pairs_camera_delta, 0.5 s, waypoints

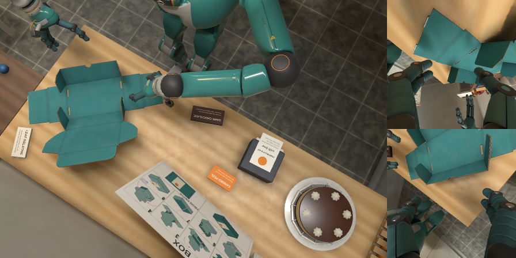R -428 -301 1051, 36 44 82, -93 10 36, 118, tips 0 -68 145, 12 67 147, -12 67 147. L -176 -147 1074, -50 -10 86, -69 65 -32, 81, tips 0 54 146, 12 -44 147, -12 -45 147. Base. Camera 1105, -1 -21 -98

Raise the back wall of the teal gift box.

R: position x=-14 y=-34 z=-3 rotation rx=+3.8 ry=-11.1 rz=-16.2 grip=-1 thumb thumb_x=+0 thumb_y=+0 thumb_z=+1 index index_x=+0 index_y=+1 index_z=+1 middle middle_x=+0 middle_y=+0 middle_z=+0 | L: position x=-16 y=-33 z=-15 rotation rx=-17.3 ry=+12.1 rz=+5.2 grip=-32 thumb thumb_x=+0 thumb_y=-17 thumb_z=+0 index index_x=+0 index_y=+15 index_z=+0 middle middle_x=+0 middle_y=+15 middle_z=+0
